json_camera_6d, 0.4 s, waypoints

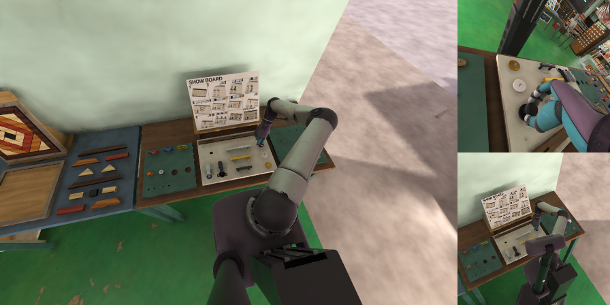R 207 -67 985, 0 50 86, -50 75 -43, 25, tips 15 25 125, 24 64 125, 6 66 125, -10 43 56, -22 42 51. Base. Head -12 60. Camera 1753, 0 -50 -87
{"arm": {"position": [0.207, -0.067, 0.985], "rotation": [0.865, 0.434, -0.253, -0.502, 0.748, -0.434], "gripper": 0.025, "thumb": [0.015, 0.025, 0.125], "index": [0.024, 0.064, 0.125], "middle": [0.006, 0.066, 0.125], "ring": [-0.010, 0.043, 0.056], "little": [-0.022, 0.042, 0.051]}, "base": [0.000, 0.000, 0.000], "head": [-0.201, 1.049]}

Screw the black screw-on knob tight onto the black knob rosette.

{"arm": {"position": [0.207, -0.066, 0.985], "rotation": [0.940, 0.296, -0.171, -0.342, 0.817, -0.464], "gripper": 0.010, "thumb": [0.016, 0.032, 0.124], "index": [0.023, 0.062, 0.124], "middle": [0.006, 0.064, 0.125], "ring": [-0.010, 0.043, 0.055], "little": [-0.021, 0.041, 0.051]}, "base": [0.000, 0.000, 0.000], "head": [-0.201, 1.049]}
